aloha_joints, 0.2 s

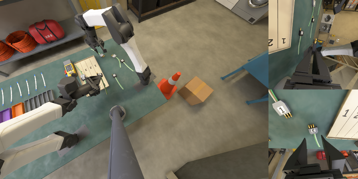R joints 14 33 76 56 91 5, 481 -195 53, 25 4 -97, -15 99 1, 49. L joints 57 -10 151 -24 61 -107, 241 -58 117, 3 -92 -39, -5 -39 92, 8. Camera -118 -37 619, 27 -24 -93, -66 -75 0
[0.989, -0.181, 2.634, -0.420, 1.066, -1.871, 0.11, 0.243, 0.578, 1.332, 0.979, 1.589, 0.091, 0.66]

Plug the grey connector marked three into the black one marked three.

[0.988, -0.181, 2.634, -0.420, 1.066, -1.871, 0.00, 0.246, 0.584, 1.340, 0.967, 1.590, 0.093, 0.66]
